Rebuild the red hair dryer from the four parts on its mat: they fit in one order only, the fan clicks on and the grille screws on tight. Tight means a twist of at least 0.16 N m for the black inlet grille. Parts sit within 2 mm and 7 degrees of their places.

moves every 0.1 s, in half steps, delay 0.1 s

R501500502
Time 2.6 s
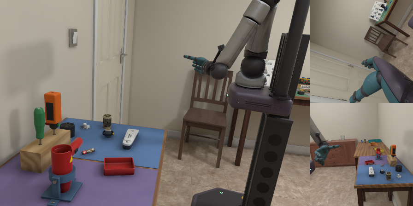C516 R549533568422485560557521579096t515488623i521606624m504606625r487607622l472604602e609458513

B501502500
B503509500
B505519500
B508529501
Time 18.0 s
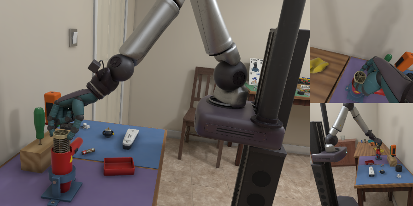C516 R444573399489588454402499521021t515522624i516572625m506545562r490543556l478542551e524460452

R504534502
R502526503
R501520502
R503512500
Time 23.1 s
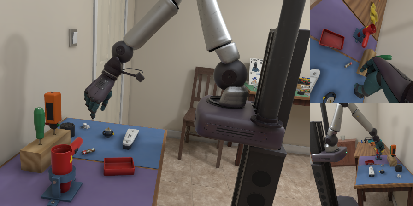C516 R455578465481590540462531413024t515519624i515574625m506543574r490540566l479539560e531457480

R516530608463444460500
R516534608457444465500
R516542608453444470500
R517550600459450478500
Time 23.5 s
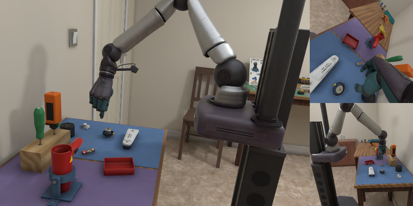C516 R457584481492598518497518402024t515519624i515574625m506543574r490540566l479539560e525469503

R517558582470458483500
R515560556483470490500
R508556531492480493500
R505548514
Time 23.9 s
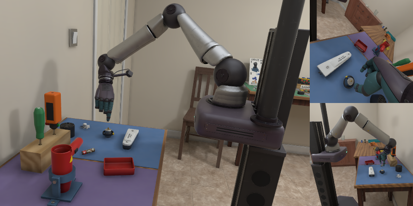C516 R459593493499600500520501402024t515519624i515574625m506543574r490540566l479539560e519486518

R504540505
R503528500
R502518499
hold
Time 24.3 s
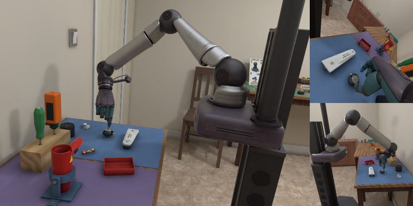C516 R459599494501600500523500403024t515519624i515574625m506543574r490540566l479539560e516491520

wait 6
R502498499
hold
hold
R500510497t500502500i500499500
R500524497t501506499i501495499m500500499r500500499l500500499
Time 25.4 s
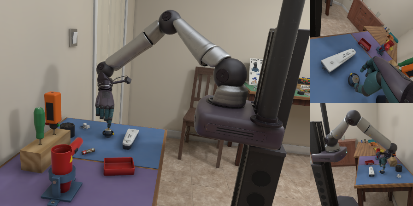C516 R459600494500600500523500403024t515519624i515574625m506543574r490540566l479539560e516492520

R500534497t500503500i500497500m500500501r501500500l501500500
R502538499t500504500i500496500m499500500r500500499l500500499
R502530499t500498500i500501500m500500501r500500501l500500501
R503522500t500499500
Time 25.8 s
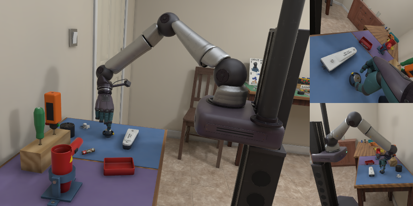C516 R459604494501600500523500403018t515524624i515571625m506543574r491540566l479539559e514495520

Ri500501500
R503506500
Rl500500499
Rt500504500i500496500
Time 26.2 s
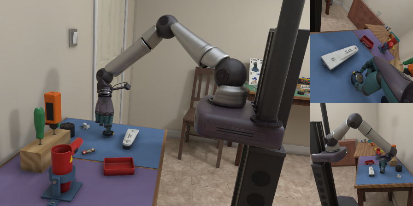C516 R459607494500600500523500403020t515523624i516572625m506543575r490540567l478539560e513497521

hold
Rt500504500i500496500
Rt500504500i500496500
Rt500499500i499500500
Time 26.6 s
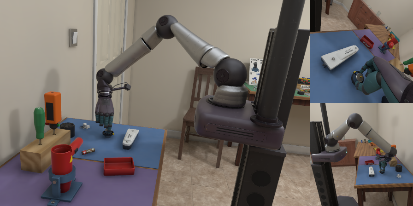C516 R459608494500600500523500403015t515526624i516568625m506543575r490540567l478539559e513497521

Rt500504499i500495499m500500499r500500499
R500498500t501507498i501493498m500500497r500500497l501501498
R502490499t500509498i501491498
R502480499t500510498i501491498m500500497r500500497l501501497
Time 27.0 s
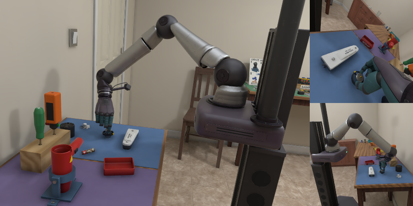C516 R459608494500600500523500403013t515527624i515566625m507543573r490540565l478539559e513497521

R502466499t500510498i501490498m500500497r500500497
R502458499t501512497i501489497m500500497r500500497l500500498
R502464499t501512497i501488497m500500497r500500497l500500498
Rt501513497i502488497m500500497r500500497l500500498
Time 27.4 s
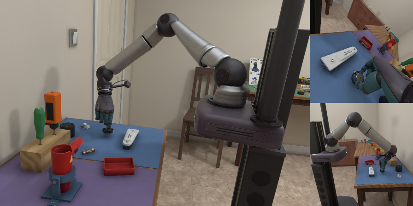C516 R459604494500600500523500403012t515528624i515566625m507544569r490540562l479540556e515494520

hold
Rm500500497r500501497l500501498
hold
hold
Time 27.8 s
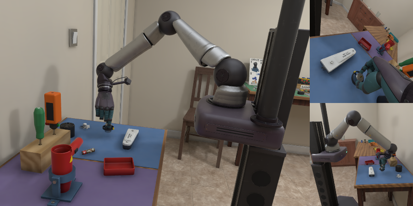C516 R459601494500600500523500403011t515528624i515566625m507544566r490540559l479540553e515493520

R500478497i501487496m500501498r499501499l500501498
R500456490502498503500
R499434466508498511500
R497424435517498522500i502487496r500501499
